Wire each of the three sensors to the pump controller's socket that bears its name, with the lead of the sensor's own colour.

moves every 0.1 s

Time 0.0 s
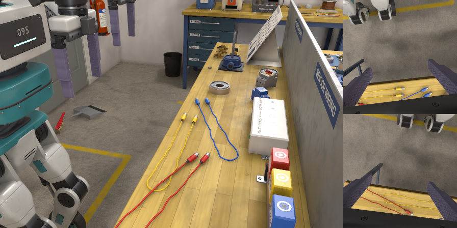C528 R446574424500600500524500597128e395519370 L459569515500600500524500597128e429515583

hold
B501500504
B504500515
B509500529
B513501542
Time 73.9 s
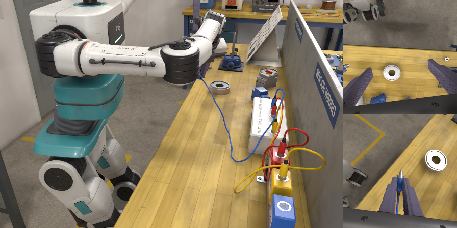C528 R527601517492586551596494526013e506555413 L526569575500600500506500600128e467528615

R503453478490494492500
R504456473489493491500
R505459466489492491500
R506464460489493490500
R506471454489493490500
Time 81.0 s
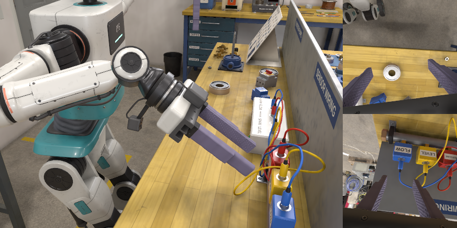C528 R537580359580556479525500597060e412559353 L526569575500600500506500600128e467527615

R481469505
R487476504
R492484503
R495492501
R498497500
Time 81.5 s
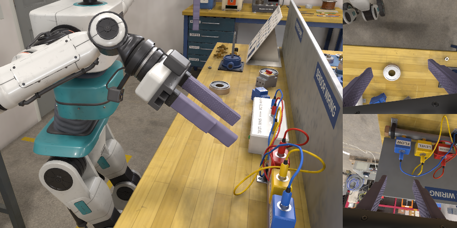C528 R530568360580557479525500597060e410559354 L526569575500600500506500600128e467527615

hold
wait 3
R501500500
hold
hold
hold
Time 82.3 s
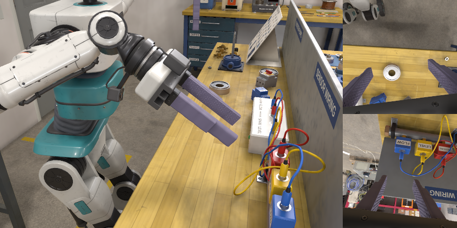C528 R530568360580557479525500597060e410559353 L526569575500600500506500600128e467527615

hold
hold
hold
hold
hold
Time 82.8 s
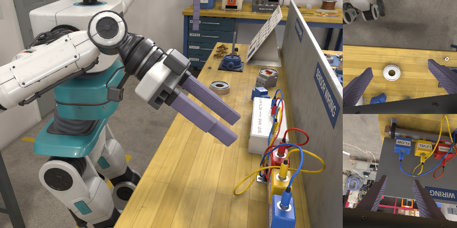C528 R530568360580557479525500597060e410559353 L526569575500600500506500600128e467527615

done
